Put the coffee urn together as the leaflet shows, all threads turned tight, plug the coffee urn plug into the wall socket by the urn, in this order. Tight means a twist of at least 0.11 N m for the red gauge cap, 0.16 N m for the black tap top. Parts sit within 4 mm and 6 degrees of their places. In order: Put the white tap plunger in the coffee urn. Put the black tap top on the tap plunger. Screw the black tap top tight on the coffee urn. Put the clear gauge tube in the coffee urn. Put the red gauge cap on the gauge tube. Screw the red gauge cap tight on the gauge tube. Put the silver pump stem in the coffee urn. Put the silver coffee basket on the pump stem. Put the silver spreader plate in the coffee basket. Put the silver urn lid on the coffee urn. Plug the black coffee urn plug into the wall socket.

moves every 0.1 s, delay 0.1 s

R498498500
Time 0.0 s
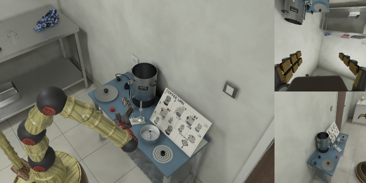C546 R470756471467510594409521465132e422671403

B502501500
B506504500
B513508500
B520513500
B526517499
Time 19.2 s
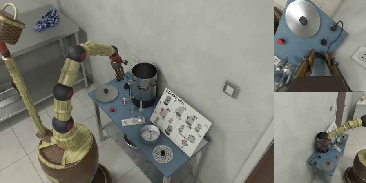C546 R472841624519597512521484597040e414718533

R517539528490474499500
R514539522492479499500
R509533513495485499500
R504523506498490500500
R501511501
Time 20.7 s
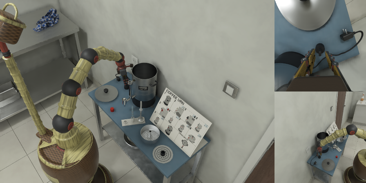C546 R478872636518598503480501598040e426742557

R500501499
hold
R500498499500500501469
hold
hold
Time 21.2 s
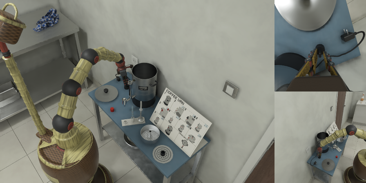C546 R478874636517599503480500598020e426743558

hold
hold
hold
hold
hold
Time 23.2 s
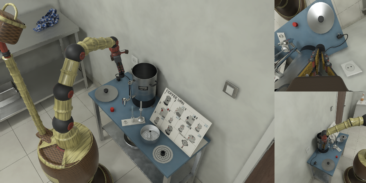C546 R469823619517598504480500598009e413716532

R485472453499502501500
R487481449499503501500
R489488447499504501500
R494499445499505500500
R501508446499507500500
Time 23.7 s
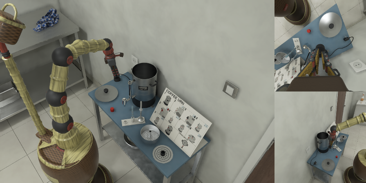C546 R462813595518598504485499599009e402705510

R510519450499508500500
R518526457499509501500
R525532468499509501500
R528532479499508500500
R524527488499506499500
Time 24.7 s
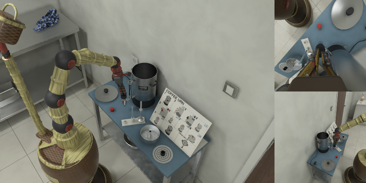C546 R476833571517599499504500600009e407706505

R500505499
R501511499
R500514499
R500512499
R500512499
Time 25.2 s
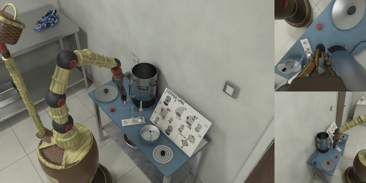C546 R476837571517599499504500600009e408707507

R500511499
R500507499
hold
hold
R500506499500500501520
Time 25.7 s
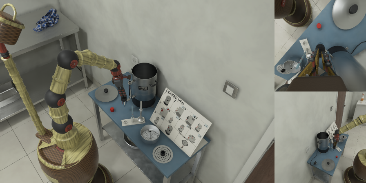C546 R476840571518598499504500600009e409708508

hold
Re504498505
hold
hold
hold
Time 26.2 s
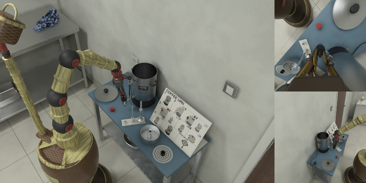C546 R476842571517598499504500600024e410708510

hold
hold
hold
R500498499
hold
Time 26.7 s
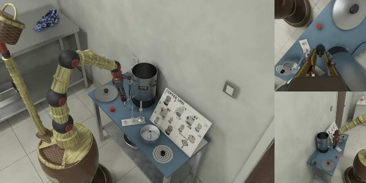C546 R476842571517598499504500600029e410708509

hold
hold
R501497499500500505500
R501495499500500510500
R502494499501500512500
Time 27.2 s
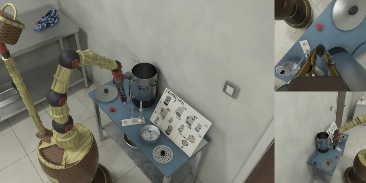C546 R476841571513599499504500600029e411708509

R501496499501499511500
R500497499500499507500
R499498499500500503500
hold
R499499499500500500471
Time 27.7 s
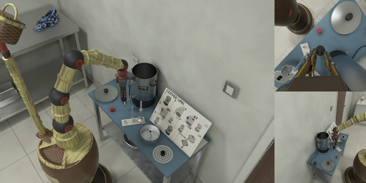C546 R476840571500600500504500600029e416709511

hold
R500499499
hold
hold
hold
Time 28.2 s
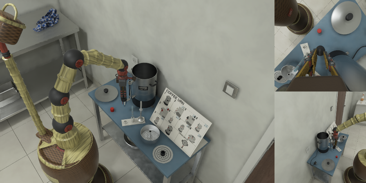C546 R476840571500600500504500600022e416709511

hold
hold
hold
hold
hold
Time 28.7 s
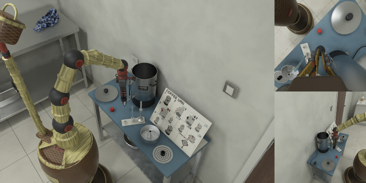C546 R476840571500600500504500600009e416709511

hold
hold
hold
R500499499500525500500
R500499499500549500500
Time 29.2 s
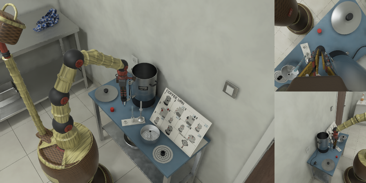C546 R476840571500600500507500600009e416709511

R499499499500560499500
R499499499500560499500
R499499499501560500500
R500499499501561500500
R500499499500561500500
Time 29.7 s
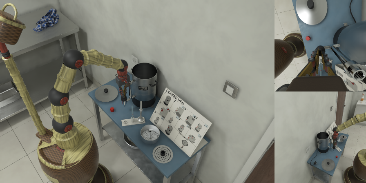C546 R476840571500600500591500542009e416709511

R500499499500561500500
R500499499500560500500
R500499499500560500500
R500499499500561500500
R500499498500561499500
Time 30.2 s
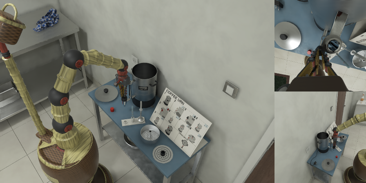C546 R476840571500600500579500438009e416709511

R500499498500561499500
R499499498500560500500
R500499498500560500500
R500499498500561500500
R499499498500561500500
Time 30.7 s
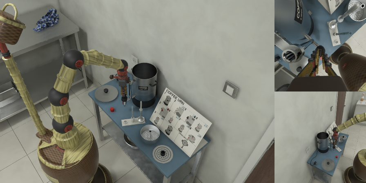C546 R476840571500600500481500402009e415709510

R499499498500561500500
R499499498500561500500
R500499498500560500500
R500500498500560500500
R499500498500561500500
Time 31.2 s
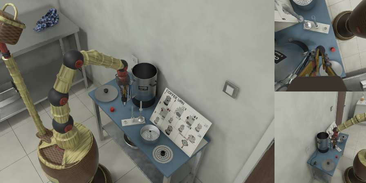C546 R476840571501600500404501472009e415709510

R499500499500561500500
R499500499500557501500
R499500499500536501500
R499500499500514500500
Re505499506
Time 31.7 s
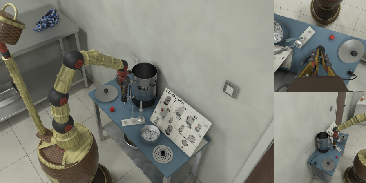C546 R476840571500600500417500556009e415710510

hold
hold
R499500499500499501520
hold
hold
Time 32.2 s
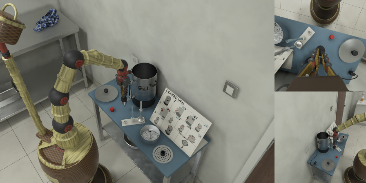C546 R476840571501600500417501556009e416709511

hold
R500498499
hold
R500498499500497500500
R500498499500477500500
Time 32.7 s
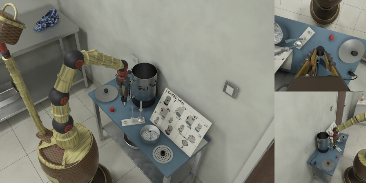C546 R476840571500600500417500555029e416709511

R500498499500456500500
R500498499500445500500
R500498499500442500500
R499499499500442500500
R499499499500442500500
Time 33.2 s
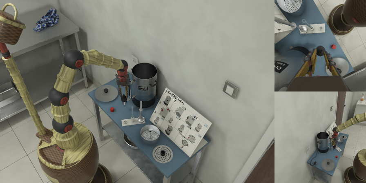C546 R476840571500600500403500475029e416709511

R499499499500442501500
R500498499500443501500
R500499499500443500500
R500499499500442500500
R499498499499442500500
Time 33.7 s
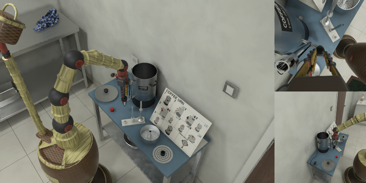C546 R476840571500600500472500404029e416709510

R500498499500443500500
R500499499500443500500
R500499499500442500500
R500498499500442500500
R500498499500443500500
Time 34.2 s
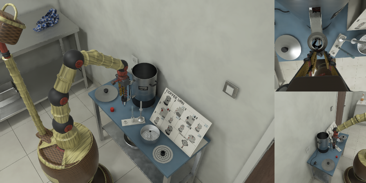C546 R476840571500600500569500428029e416709510

R500499499499443500500
R499499499499442500500
R499499500500442500500
R500498499500442500500
R500498499500443500500
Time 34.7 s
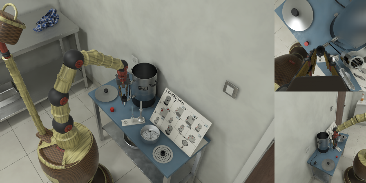C546 R476840571500600500597500524029e416710511

R500498499500443500500
R500499499500442500500
R500499499500442500500
R500498499500443500500
R499498499500443500493
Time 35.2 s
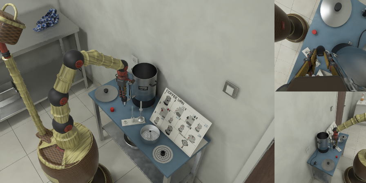C546 R476840571500600500528500596029e415710510

R499498499500442500500
R499499499500446500500
R500499499500466500500
R500499499500487500500
hold
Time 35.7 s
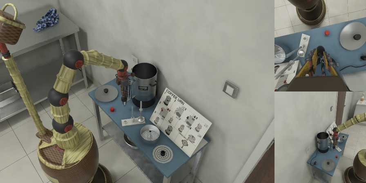C546 R476840571500600500449500586022e415710510

R500498499500500500478
hold
hold
hold
hold
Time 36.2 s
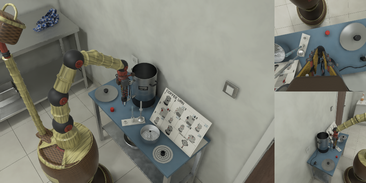C546 R476840571500600500448500586014e415710510

hold
hold
hold
hold
hold
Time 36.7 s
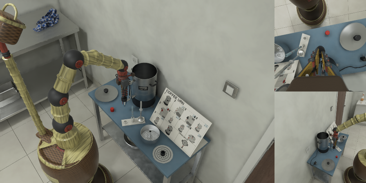C546 R476840571500600500449500586009e415710510

R500498499500523500500
R500498499500546500500
R500498499500557500500
R500498498500558500500
R500498498500558500500
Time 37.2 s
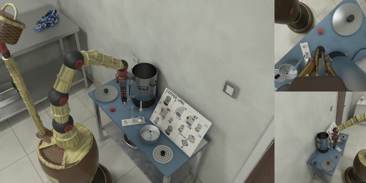C546 R476840571500600500509500600009e416710510

R500498498500557500500
R500498498500557499500
R500498498500558499500
R499498497500558500500
R499498497500558500500
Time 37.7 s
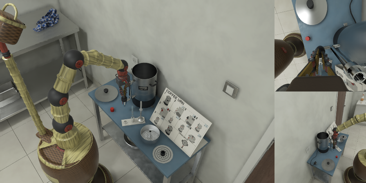C546 R476841572500600500591500542009e415710510

R499498497500558500500
R499498497500558500500
R499498497500558500500
R498498497500558500500
R498498497500557499500
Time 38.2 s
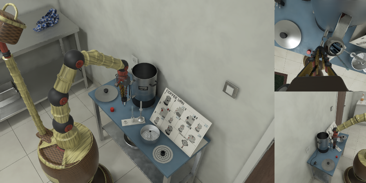C546 R477841572500600500582500443009e416710511

R498498497500557499500
R498498497500558500500
R498498497500558500500
R498498498500558500500
R498498498500558499500
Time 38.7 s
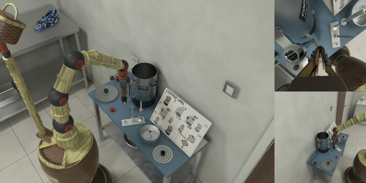C546 R477841571500600500492500400009e416710510

R498498498500558499500
R498498498500558499500
R498498498500557500500
R498498499500557500500
R498497499500558499500
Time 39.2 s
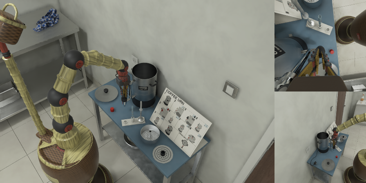C546 R477841571500600500410500457009e416710510

R498497499500558499500
R498497499500558500500
R499497499500554500500
R499497499500534500500
R499497499500513500500
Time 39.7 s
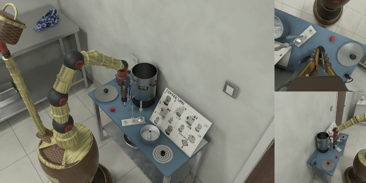C546 R476841571500600500415500552009e415710510

hold
hold
R499497499500500500520
hold
hold
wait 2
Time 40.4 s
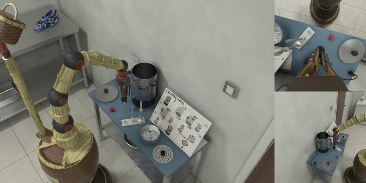C546 R476841571500600500417500556012e415710510

hold
hold
hold
R500499499500496500500
R500499499500477500500
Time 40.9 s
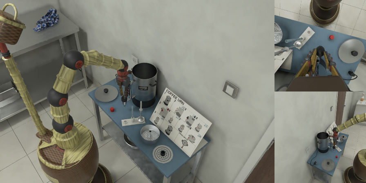C546 R476841571500600500417500555029e415710510

R500499499500456500500
R499498499500445500500
R499498499500443500500
R500498499500442500500
R500499499500442500500
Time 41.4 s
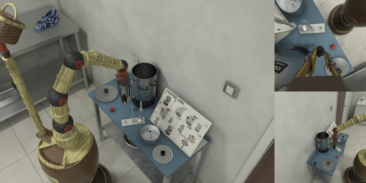C546 R476841571500600500403500476029e415710510

R500499499500442500500
R499499499500443500500
R500498499500443500500
R500498499499442500500
R500498499499442500500
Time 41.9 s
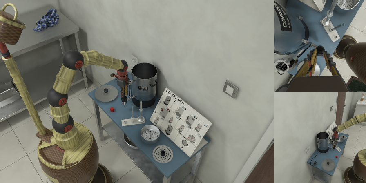C546 R476841571501600500472500404029e415710510

R499499499500442501500
R500499498500443501500
R500499498500443500500
R500498499500443500500
R499498500500442500500
